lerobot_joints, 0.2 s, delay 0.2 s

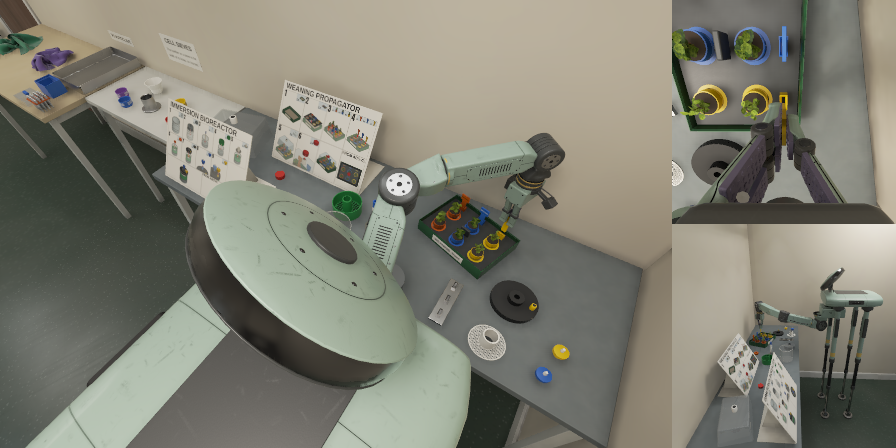R joints -22 107 91 69 73 95 61, 824 -147 924, 0 -1 -100, 95 -33 0, 3. Torso joints 606. Base. Camera 17 -138 1736, 49 39 -78, 57 -82 -5
{"j1.pos": -22.1, "j2.pos": 107.0, "j3.pos": 91.0, "j4.pos": 69.3, "j5.pos": 73.5, "j6.pos": 94.8, "j7.pos": 61.1, "grip.pos": 3, "t1.pos": 605.7, "forward.pos": 0.0, "left.pos": 0.0, "turn_left.pos": 0.0}

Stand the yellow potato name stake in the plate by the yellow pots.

{"j1.pos": -22.3, "j2.pos": 106.1, "j3.pos": 91.9, "j4.pos": 70.6, "j5.pos": 74.3, "j6.pos": 93.7, "j7.pos": 59.9, "grip.pos": 0, "t1.pos": 605.7, "forward.pos": 0.0, "left.pos": -0.1, "turn_left.pos": 0.0}
